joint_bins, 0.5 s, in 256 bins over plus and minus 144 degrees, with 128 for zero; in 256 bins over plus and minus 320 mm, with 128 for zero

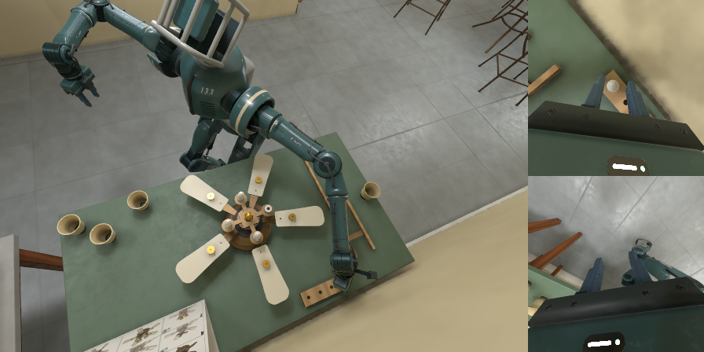R joints 135 75 -125 116 -76 94 103, 372 -356 195, 0 0 -100, -91 -42 0, 44. L joints 11 98 -44 53 88 -54 -112, 227 857 75, -8 49 -87, 99 16 0, 37. Torso joints 325. Base. Camera 519 558 1024, -39 -20 -90, -64 76 11

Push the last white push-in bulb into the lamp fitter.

128 128 128 128 128 128 128 101 127 124 128 126 126 130 129 85 128 128 128 128
